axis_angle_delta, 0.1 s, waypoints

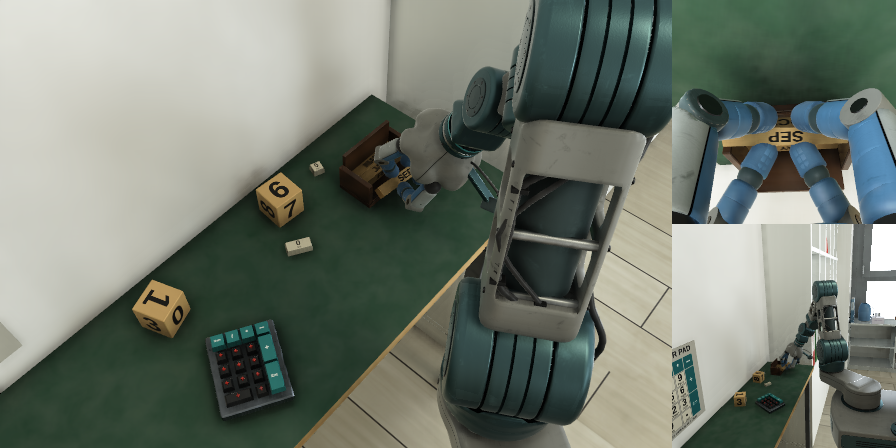R 450 -371 46, 49 -10 -87, 75 55 36, 21, tips 0 -20 156, 21 0 157, 0 20 157, -21 0 156. Camera 145 165 765, 37 -45 -81, -79 -61 -3

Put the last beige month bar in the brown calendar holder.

position: 0.9 0.2 -0.4; rotation: -0.84 -0.37 0.39 0.6; gripper: 0.6; thumb: 0.0 0.7 -0.3; index: -1.0 -0.2 -0.4; middle: -0.2 -1.0 -0.5; ring: 1.2 -0.2 -0.6
